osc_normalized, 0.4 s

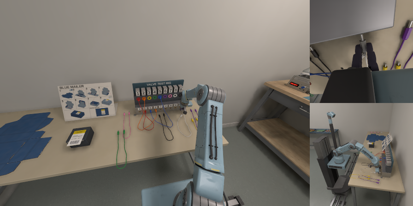R 694 -193 46, 26 0 -96, 0 -100 -1, 11. Base. Camera 25 170 672, 78 -14 -61, -17 -99 0

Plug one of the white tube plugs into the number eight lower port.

[0.000, 0.000, 0.000, 0.000, 0.000, 0.000, 1.00, 0.000, 0.000, 0.000]
